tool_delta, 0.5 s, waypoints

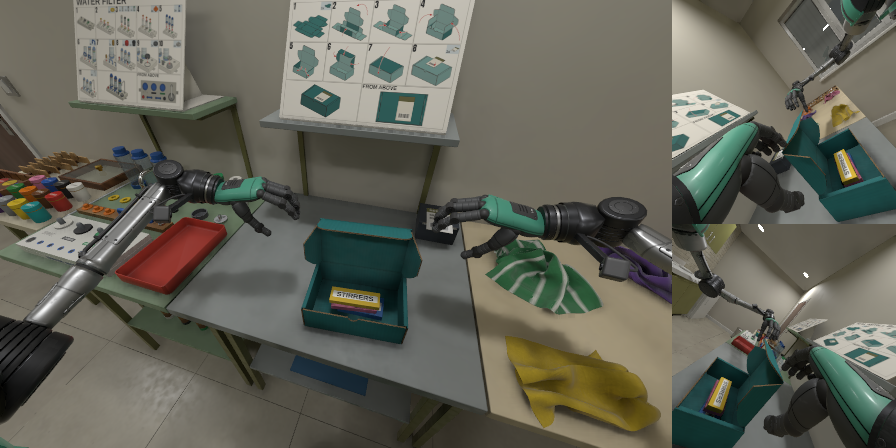R 227 325 345, -59 78 21, -74 -62 26, 70, tips 15 4 124, 21 89 125, 4 89 125, -13 90 122, -27 92 108. L -123 333 410, 60 80 -1, -80 60 1, 69, tips 15 -4 125, 21 -89 126, 4 -89 126, -12 -90 122, -27 -88 110. Base. Head 4 38. Camera 559, 0 64 77, 100 0 0

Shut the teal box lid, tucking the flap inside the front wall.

R490551562496500500501t500499500i500500500m500500500r500500500l500500500 L489445558506503505501t500500500i500500500m500500500r500500500l499497499 B500500500
